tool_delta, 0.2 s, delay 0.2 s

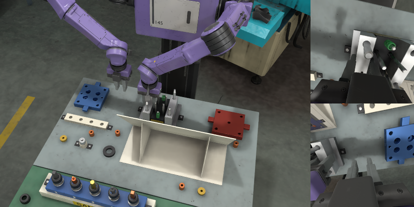R -149 1023 955, 0 100 0, -97 0 24, 24. L -24 1091 920, 0 100 0, 97 0 -26, 32. Base. Camera 1975, 0 77 64, 100 0 0

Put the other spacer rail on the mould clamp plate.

R500500500 L501500502500500500515 B500500500
